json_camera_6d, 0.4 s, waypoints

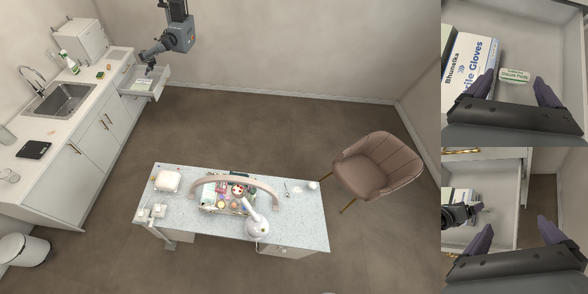R -815 -1223 2528, -61 50 62, -8 -81 58, 94. L -949 -967 2532, -61 39 69, 14 -81 57, 85. Base. Camera 2246, 0 -58 -82
{"right": {"position": [-0.815, -1.223, 2.528], "rotation": [-0.788, -0.303, -0.536, -0.080, -0.813, 0.577], "gripper": 0.094}, "left": {"position": [-0.949, -0.967, 2.532], "rotation": [-0.783, -0.441, -0.439, 0.136, -0.810, 0.571], "gripper": 0.085}, "base": [0.000, 0.000, 0.000]}

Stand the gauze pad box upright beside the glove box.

{"right": {"position": [-0.815, -1.223, 2.528], "rotation": [-0.788, -0.303, -0.536, -0.080, -0.813, 0.577], "gripper": 0.094}, "left": {"position": [-0.916, -1.006, 2.469], "rotation": [-0.783, -0.441, -0.438, 0.135, -0.809, 0.572], "gripper": 0.085}, "base": [0.000, 0.000, 0.000]}
